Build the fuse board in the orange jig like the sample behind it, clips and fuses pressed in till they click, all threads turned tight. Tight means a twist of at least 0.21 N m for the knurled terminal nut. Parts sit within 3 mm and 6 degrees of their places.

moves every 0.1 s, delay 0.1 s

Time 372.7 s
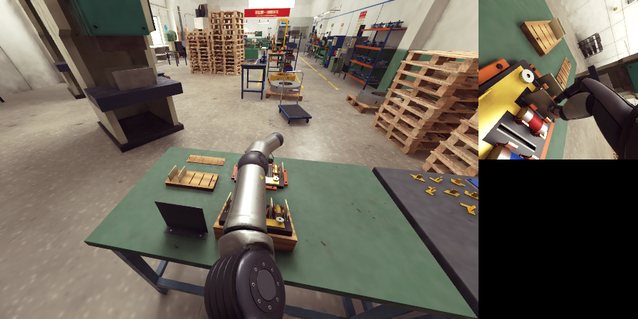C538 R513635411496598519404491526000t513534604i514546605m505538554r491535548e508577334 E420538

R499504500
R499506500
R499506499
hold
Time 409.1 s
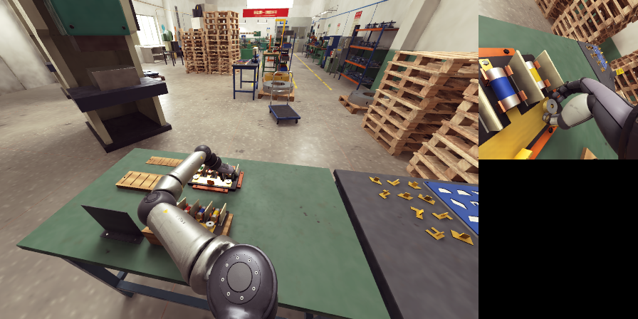C538 R484642386500600500599500511033t513516604i519562605m505562605r491534555e446590308 E420538

hold
Ri501501500
Ri501501501
Rt500504500i501497500m500496500
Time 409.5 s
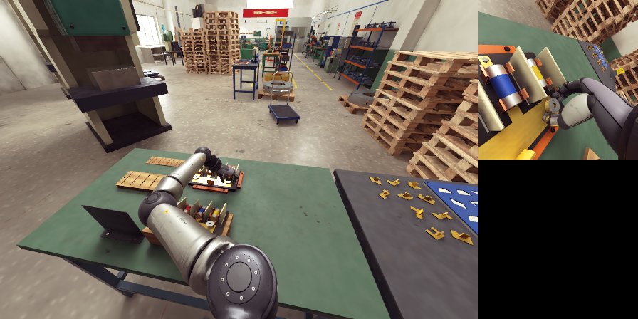C538 R485643386500600500599500511033t513516604i519562605m505562605r491534555e446590308 E420538

Ri500496500
Rt500504500i500495500m500496500
Rt500503500i500496500m500496500
Rt500503500i500495500m500498500
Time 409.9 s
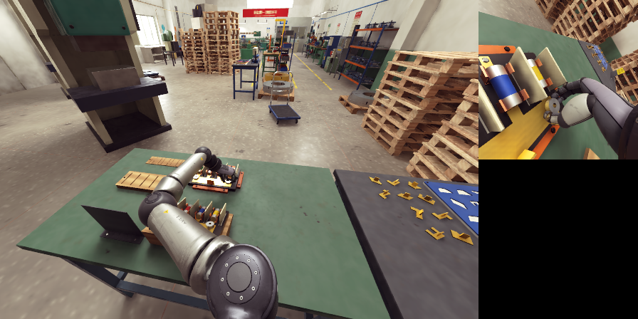C538 R485643386500600500599500511025t513520604i520558605m505558605r491534555e446590308 E420538

Rt500499500i500499500m500501500
Rt501519494i499491497m500491496r500500499
Rt504537483i497481493m499482492r500500497
Rt505539480i497479492m499480491
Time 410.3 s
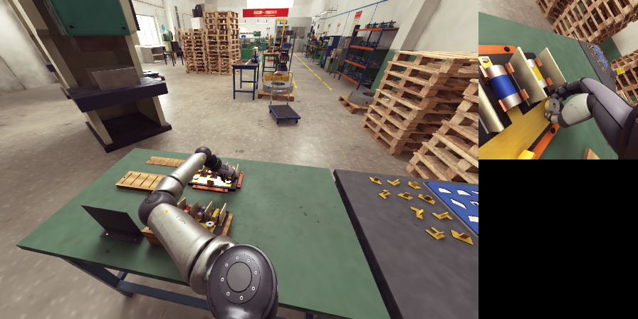C538 R485643385500600500599500511021t513523604i520556605m505557604r491534555e446590308 E420538

Rt504535482i497481492m499482491
Rt505538478i497479491m500479490r500500498
Rt505541474i497477489m501477488r500500498
Rt506542472i497475489m502476488r500500498
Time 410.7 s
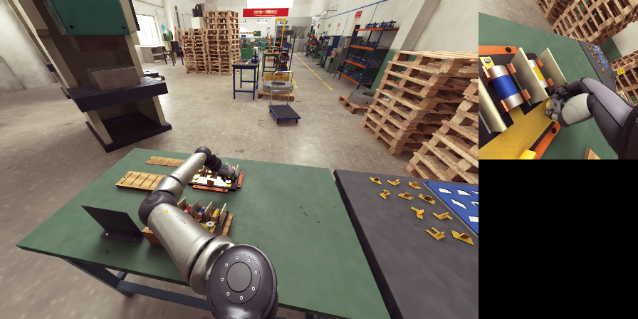C538 R484643386500600500599500512018t514525604i519555605m502556604r491534552e446590307 E420538

Rm502476487r500500498
Rr500501498
hold
R501499498500501500500
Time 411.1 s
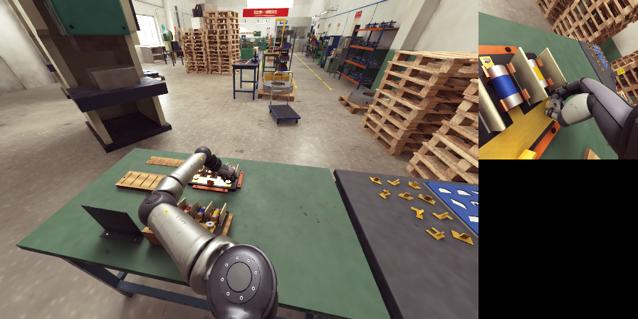C538 R484643386500600500599500512018t515525604i520555605m505557605r491535549e446590307 E420538

R501499498500505500500t503542472r500501498
R501499497500510500500
R501499497500514500500
R501499496500516500500e509503509
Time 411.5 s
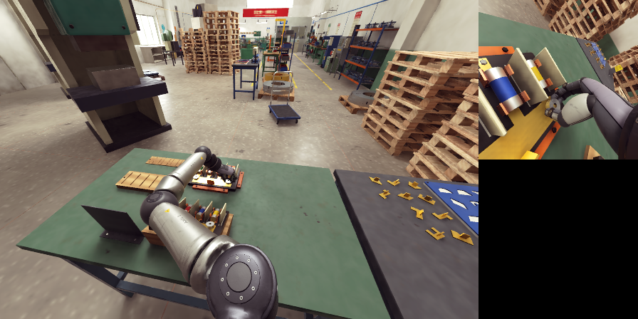C538 R485643386500600500600500506018t514525604i520555605m505557605r491536547e447590308 E420538

R501499495500517500500e510503511
R501499494500517501500e510503510
R500499493500517501500
R500499493499517501500
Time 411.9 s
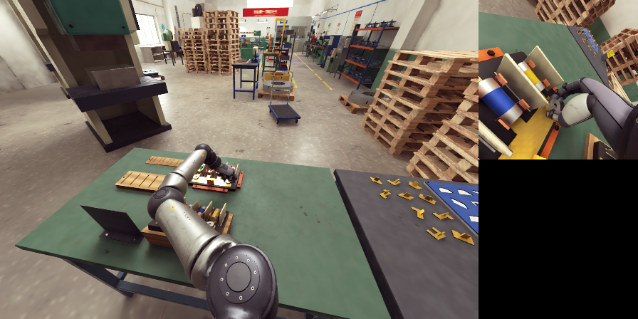C538 R485643385500600501599500488019t511524603i520554605m507557605r491536547e450591311 E420538

R499499492499518500500
R498499492499518500500t510543472i497477489
R498499491499518500500
R497499491499516501500
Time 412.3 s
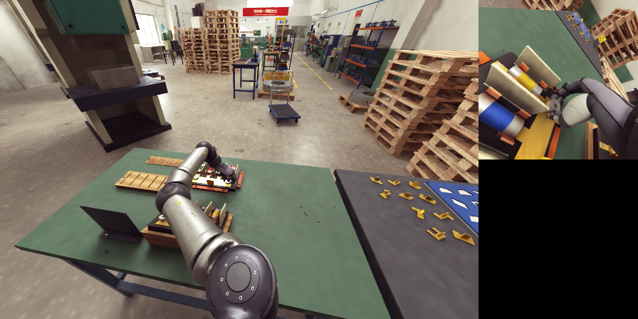C538 R484643385500600501595500469019t509524603i520554605m507557605r491536547e453590314 E420538

R497498491500512501500t512544471
Rt510544471m497477488
hold
hold
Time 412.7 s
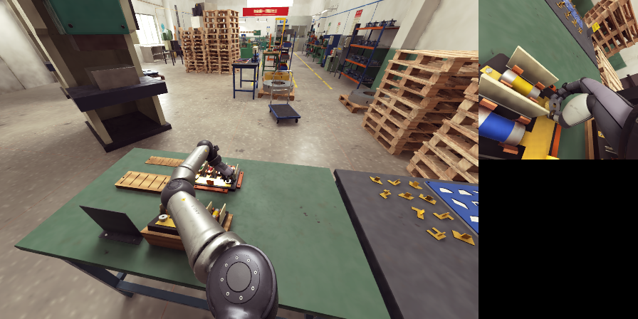C538 R484643384500600501591500458018t508524603i520554605m507556605r491536547e456589317 E420538

hold
R499499496t505526490i498488496m499487495
R501499499t501500500i500499500m500499500
Rt500498500i500501500m500501500
Rt500498500i499503500m500503500
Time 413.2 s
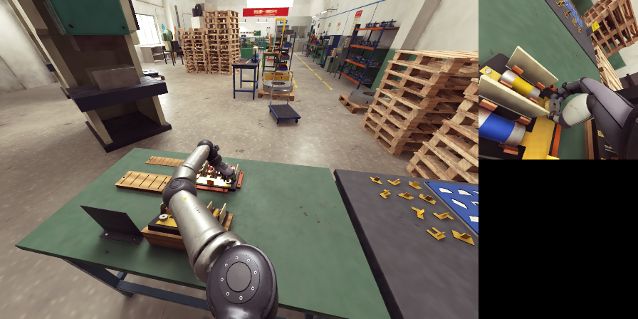C538 R485643385500600501591500458021t508522604i521555605m506557605r491536547e457589318 E420538

R500499500t500498500i499504500m500504500
R500496500t501493500i499507500m500506500r500499502
R500484499t503494500i499506500m499503500r500499504
R500472499t503497501i500502500r500498506
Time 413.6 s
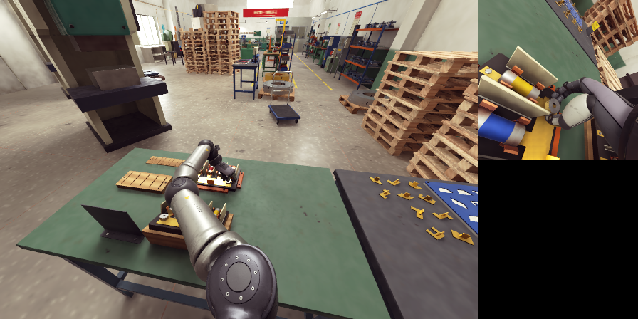C538 R485642386500600500590500457032t509518604i520561605m506562605r491535548e458589320 E420538

R500464498t503500501m499499500r500499505
R500465498r500500504
R501475499e500491502
Rr500500502e501498500
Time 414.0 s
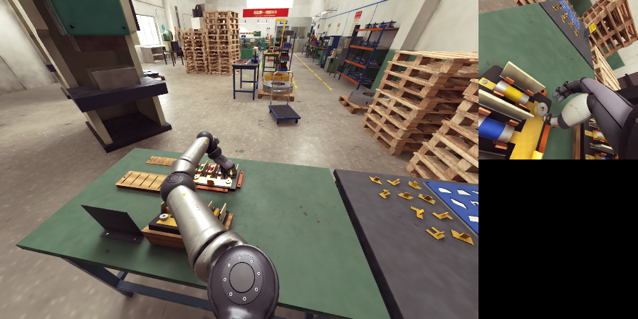C538 R485632386499600501590501457033t512516605i520562605m505562605r491534554e457584319 E420538

hold
hold
hold
R500499498t501500500 B501500500
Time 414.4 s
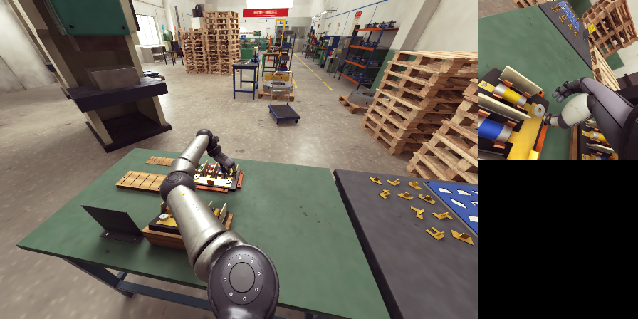C538 R485630386500600500590501457033t512516605i520562605m505562605r491534555e457584319 E420538

B509500500
B523500500
B538499500
B551499501
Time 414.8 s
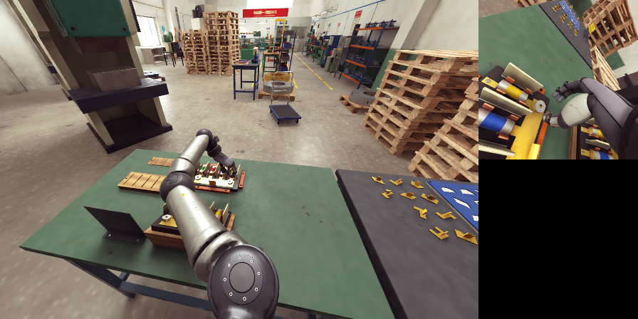C538 R484630386499600501590501457033t513516605i520562605m505562605r491534556e456584319 E420538

B558499501
B560499500
B555498500
B546499500
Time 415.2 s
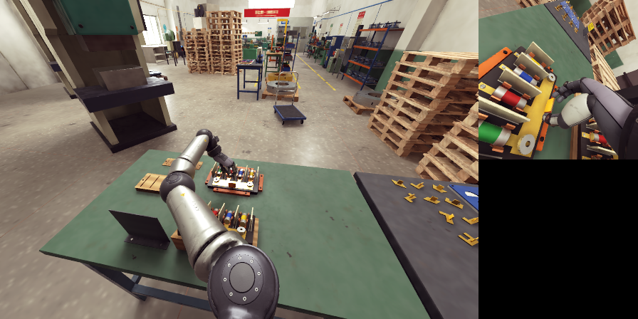C538 R485630386500600500590500457033t513516605i520562605m505562605r491534556e460584318 E420538

B532499501
B517500500
hold
hold
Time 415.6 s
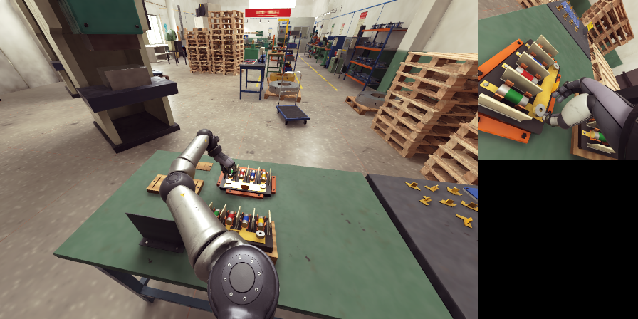C538 R486630385500600500590500457033t513516605i520562605m505562605r491534556e458584319 E420538

hold
hold
hold
hold
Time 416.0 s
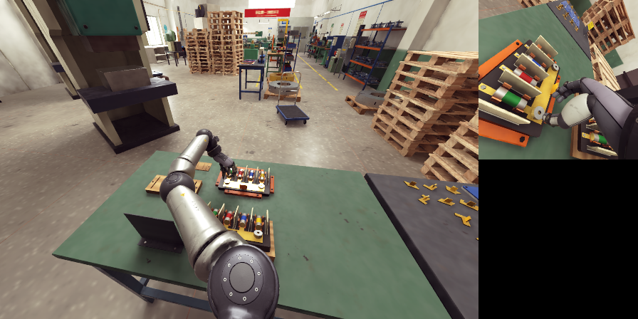C538 R485630386500600500590501457033t513516605i520562605m505562605r491534556e456584319 E420538

hold
R500498498500490500500
R499497498500479500500
R497496497500467500500
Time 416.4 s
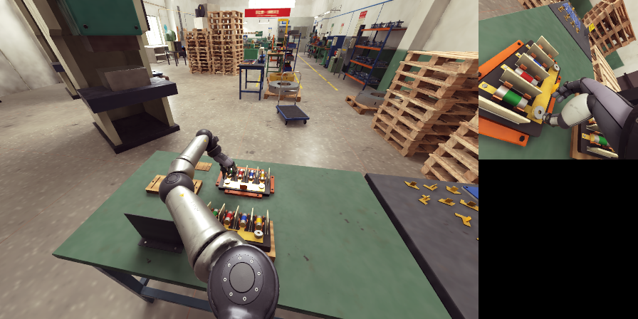C538 R485630386499600500592501462033t513516605i520562605m505562605r491534556e456584319 E420538

R497496497500462499500
R497498497500465499500e476503474
R499501497500472499500
R500502498500483499500
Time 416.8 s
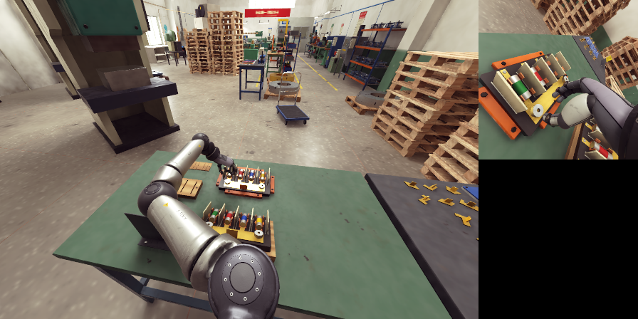C538 R484629385500600500600500501033t513516605i520562605m505562605r491534556e447584310 E420538

hold
hold
R500500499
hold
hold
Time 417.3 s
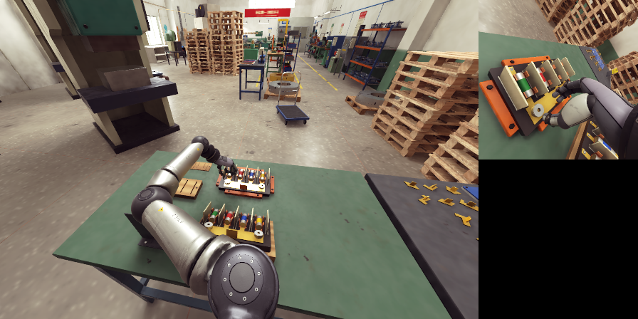C538 R484630385501600500599499512033t513516605i520562605m505562605r491534556e444585307 E420538

hold
hold
R501499499
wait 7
R500508499
R500517499
R500525499
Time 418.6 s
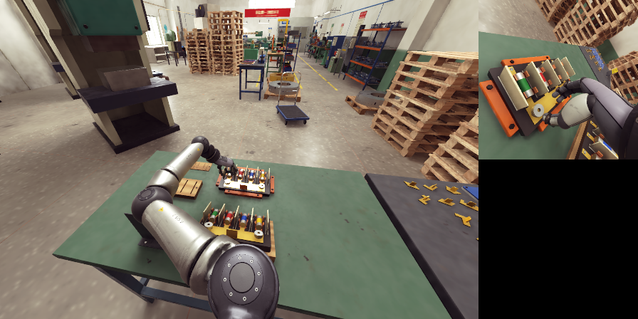C538 R484631385501600500599500511033t513516605i520562605m505562605r491534556e445585307 E420538

R500527499
R500525499
R500521499
R500513499
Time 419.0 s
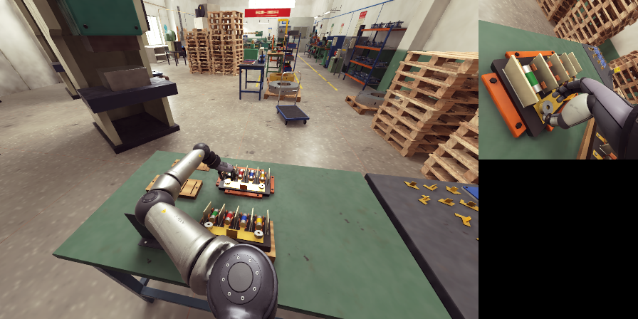C538 R484639385501600500599499511033t513516605i520562605m505562605r491534556e445589307 E420538

R500507499
hold
hold
hold
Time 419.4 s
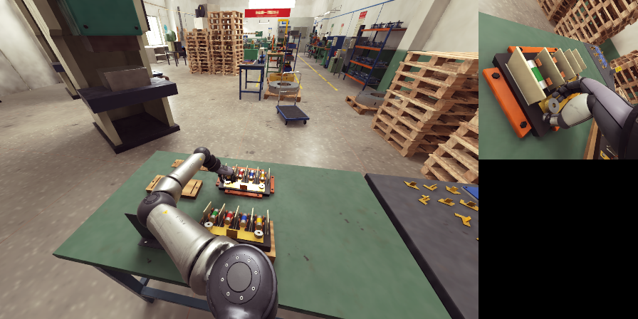C538 R484643385501600500599499511033t513516605i520562605m505562605r491534556e446590307 E420538

hold
Rt500505500i500495500m500495500
hold
Rt500505500i500495500m500495500
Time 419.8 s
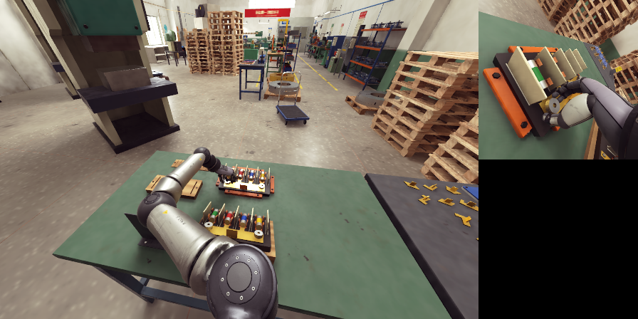C538 R484643385501600500599499511031t513517605i520561605m505561605r491534556e446590307 E420538

Rt500505500i500495500m500495500
Rt500502500i500495500m500501500
Rt501510497i499495498m500495498
Rt503530488i498486495m499486494r500500498
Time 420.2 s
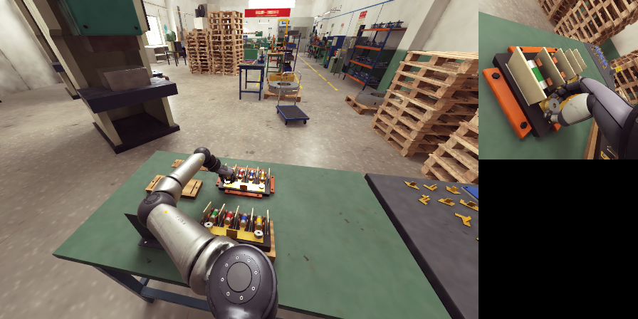C538 R484643385501600500599499511023t513521605i520556606m505557606r491534556e445590307 E420538

Rt504537481i497482492m499481491
Rt504535482r500500497
Rt504535483i497480493m500482492
R501498499r500500498
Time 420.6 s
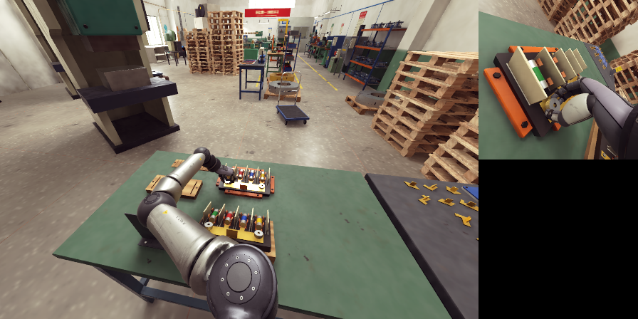C538 R484643385501600500599499511019t513524604i520555605m503556605r491534553e446590307 E420538

R501498499500500501500t504535482r500500498
hold
Rr500500498
hold
R500498499500505500500i497480492r500501498e504504504
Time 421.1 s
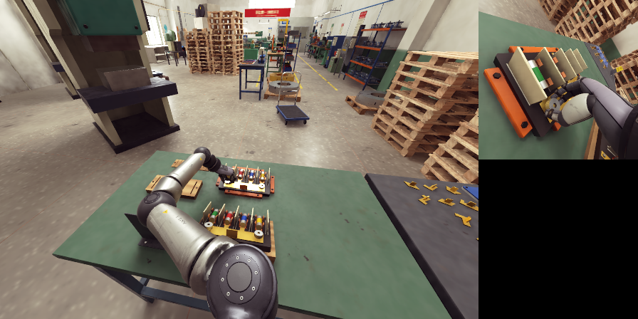C538 R484643385500600500599500511018t513524604i520555605m502555605r491534550e446590307 E420538

R500498498500510500500
R500498498500514500500
R500498497500516500500t504537480i497479491m502482491r500501498
R500498496500516500500t506541476i497477489m502479489
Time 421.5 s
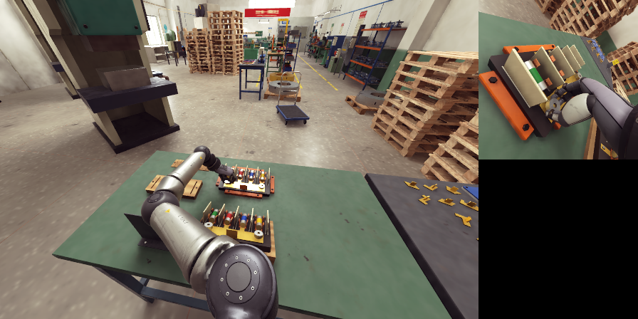C538 R484643385500600500600500501018t512524604i520555605m503555605r491535548e447591308 E420538

R500498496500517500500t508544471i497474487m501477487
R500498495500517500500t510546469i497474487m500476486
R500498495500517500500m502475486r500501500
R499498495500517500500
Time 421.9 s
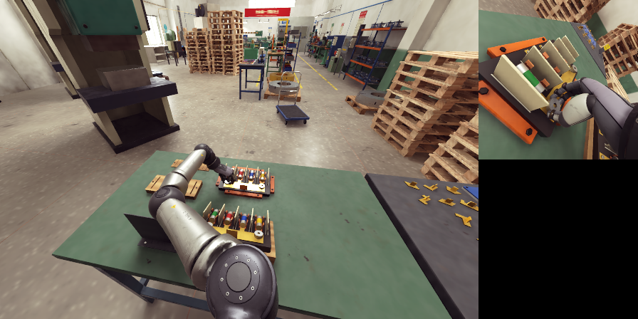C538 R484643384500600500598500482017t509525604i521554605m504556605r491536547e450590312 E420538

R498498495500517500500
R498498494500517501500
R497498494500516501500
hold
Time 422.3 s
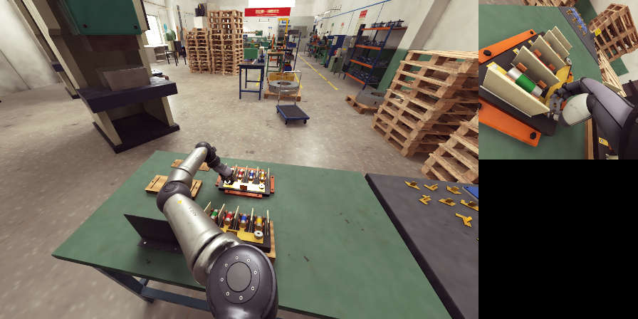C538 R483643384501600500593500464017t509525604i521554605m504555605r491537547e453590315 E420538

hold
Rt513545468i495474487m500475486
hold
hold
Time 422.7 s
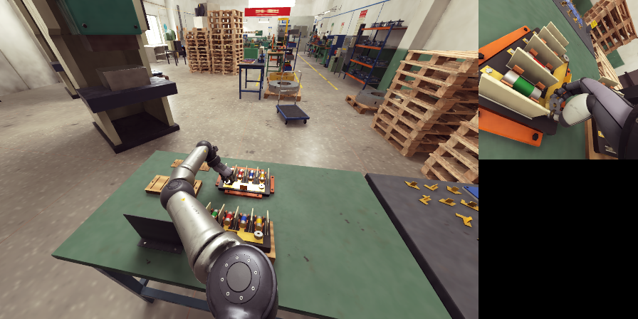C538 R483643384501600501591500458017t509525604i521554605m504556605r491537547e455589317 E420538

R499498497t510538479i496480491m500481490
R500499499t503514496i498493498m500493498
R501498500t499499500i499501500m501501500
R501498500500501500500t499498500i498502500m501502500
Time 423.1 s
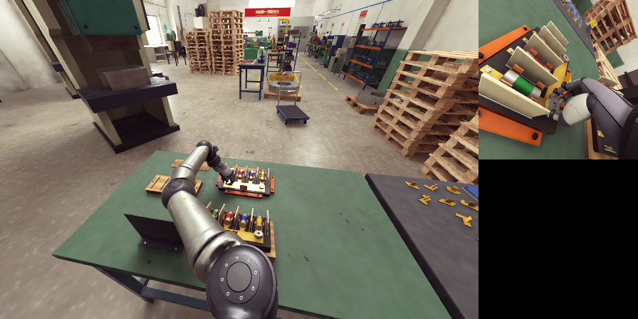C538 R484643384500600500591500458019t509524604i523554605m503556605r491537547e456589318 E420538

R501498500t500497500i499503500m500503500
R500498500500499500500t500497500i500504500m500503500
R501499500500488500500t502492500i499508500m500507500r500499503e491504491
R501500499500476501500t503494500i499505500m501504500r500497505
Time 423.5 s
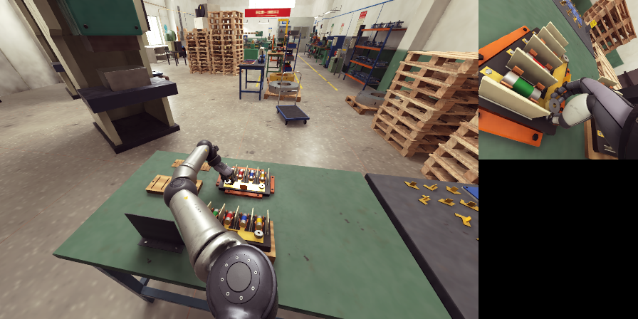C538 R484643385500600500591500458027t508520604i522559605m504560605r491537547e457589319 E420538

R500500498500466500500t503497500i498502500m501501500r500498505
R500499497500463500500t502500500r500499505e472505471
R500498498500467499500r500500504
R501499499500474499500
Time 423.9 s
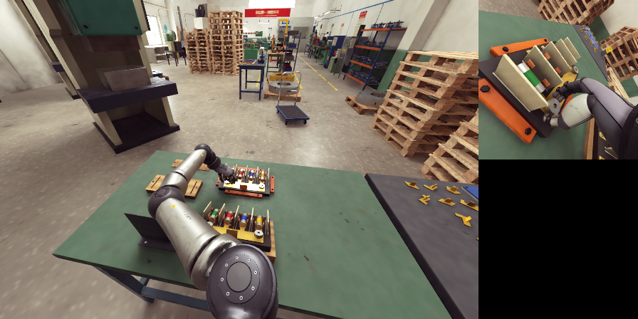C538 R484643385500600500600500493034t512516604i520562605m505563605r491534553e450590312 E420538

R501499499500484500500t501501500
hold
hold
hold
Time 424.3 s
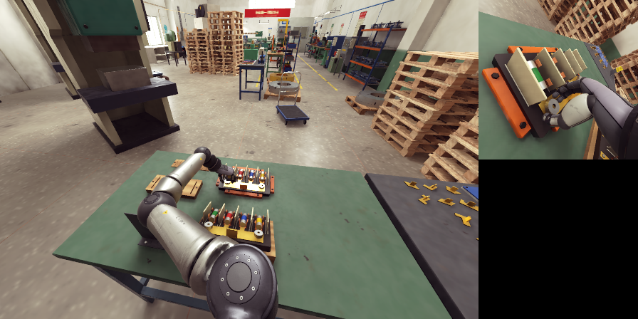C538 R484643385500600500599500512033t512516604i520562605m505562605r491534555e446590307 E420538

hold
R499499500i501500500
R498500501
hold
hold
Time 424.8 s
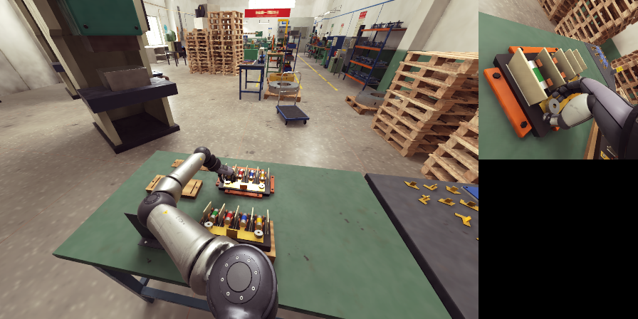C538 R484643385500600500599500512033t512516604i520562605m505562605r491534555e446590307 E420538

hold
R500500500500500500500t500503500i500496500m500496500
Rt500504500i500495500m500495500
Ri500495500m500495500
Rt500503500i500495500m500495500
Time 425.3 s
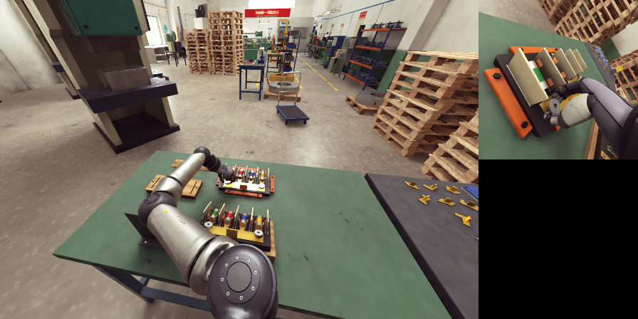C538 R483643385500600500599500511027t513519604i520558605m505559605r491534555e446590308 E420538

Rt500503500i500495500m501500500
Rt500503500i500495500
Rt501508498i500496499m500494498
Rt503526490i498487495m499484493r500500498
R500499499t504535483i497482492m499479490
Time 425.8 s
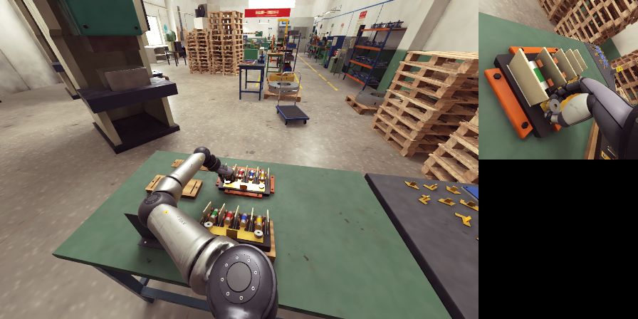C538 R484643385500600500599500511021t513522604i520555606m505558605r491534555e446590307 E420538

Rm499480491r500500498
Rt504535482i497481492m499478490r500500498
Rt504539478i497479491m498476489r500500498
Rt505542474i498476489m502475487r500500498
Rt505543471i500475488m504475486r500500498
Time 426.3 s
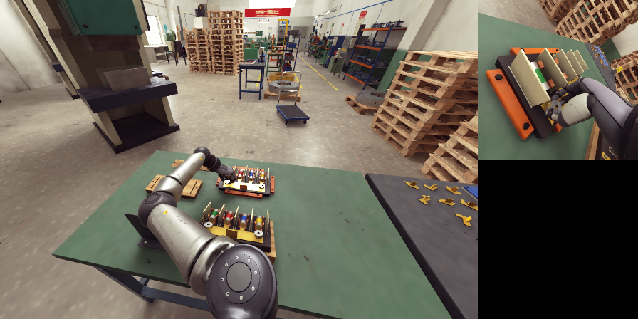C538 R484643386500600500599500512017t514525603i516553605m500555605r491534552e446590307 E420538

Rr500500498
Rr500501498
R500499498500505500500
R500499497500510500500r500501498
